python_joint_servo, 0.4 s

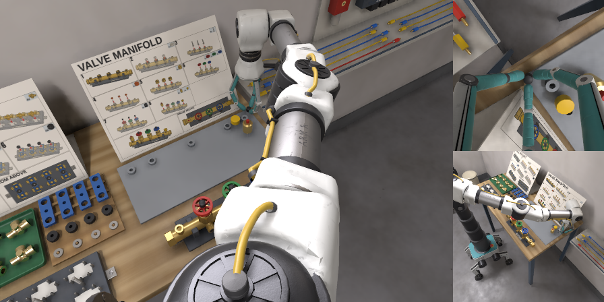R joints 66 41 -65 25 -105 77 38, 650 -511 24, 0 0 -100, -57 82 0, 16, tips 0 -14 199, 13 7 199, -12 7 199. Torso joints 511. Base. Camera 10 -193 769, 55 -20 -81, -38 -92 -3
arm.servo_j([1.150, 0.716, -1.141, 0.441, -1.841, 1.344, 0.656])
arm.gripper.move(0.016)
arm.move_thumb(0.000, -0.014, 0.199)
arm.move_index(0.013, 0.007, 0.199)
arm.move_middle(-0.012, 0.007, 0.199)
torso.move(0.511)
base.move(0.000, 0.000, 0.000)

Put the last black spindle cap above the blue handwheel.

arm.servo_j([1.149, 0.716, -1.142, 0.443, -1.841, 1.343, 0.656])
arm.gripper.move(0.000)
arm.move_thumb(0.000, -0.010, 0.199)
arm.move_index(0.008, 0.005, 0.199)
arm.move_middle(-0.006, 0.003, 0.198)
